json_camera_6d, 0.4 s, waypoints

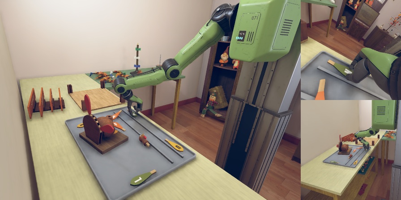R -99 76 1050, -10 90 43, 83 -16 54, 8, tips 15 30 124, 15 63 125, 6 44 75, -10 40 66. Base. Camera 495, 6 -93 -37
{"arm": {"position": [-0.099, 0.076, 1.050], "rotation": [-0.554, -0.410, 0.725, 0.827, -0.165, 0.538], "gripper": 0.008, "thumb": [0.015, 0.030, 0.124], "index": [0.015, 0.063, 0.125], "middle": [0.006, 0.044, 0.075], "ring": [-0.010, 0.040, 0.066]}, "base": [0.000, 0.000, 0.000]}

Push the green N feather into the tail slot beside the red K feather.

{"arm": {"position": [-0.099, 0.079, 1.052], "rotation": [-0.547, -0.411, 0.729, 0.831, -0.161, 0.532], "gripper": 0.005, "thumb": [0.015, 0.033, 0.124], "index": [0.015, 0.060, 0.125], "middle": [0.006, 0.044, 0.074], "ring": [-0.010, 0.040, 0.066]}, "base": [0.000, 0.000, 0.000]}
